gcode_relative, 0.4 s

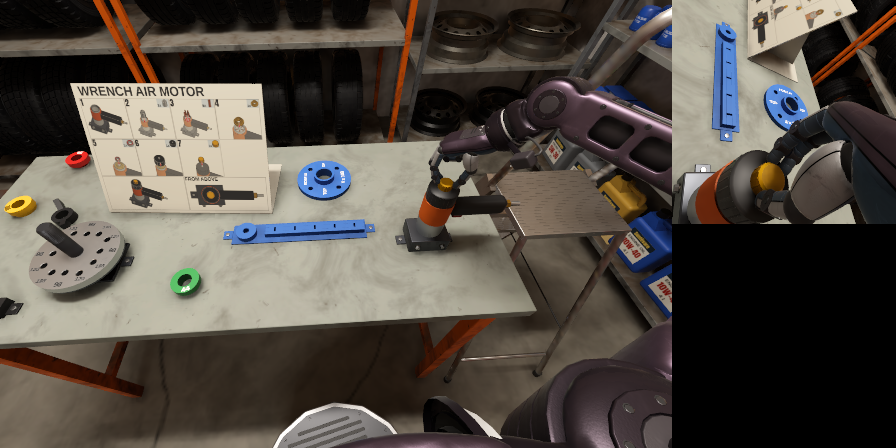R 457 -337 195, 0 0 -100, 75 66 0, 21, tips 14 19 104, 21 53 105, 7 52 106, -9 36 47, -18 35 42. Base. Camera 123 -25 581, 59 -17 -79, -28 -96 0

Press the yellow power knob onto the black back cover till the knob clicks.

G91 G1 X3.1 Y19.3 Z58.9 A-1.9 B-7.4 C0.3 S61.3
M100 (thumb) -1.2 -20.0 0.1
M100 (index) -0.5 24.6 0.7
M100 (middle) -0.3 24.3 -0.2
M100 (ring) 0.0 -2.4 4.0
M100 (little) 0.2 -2.1 3.6
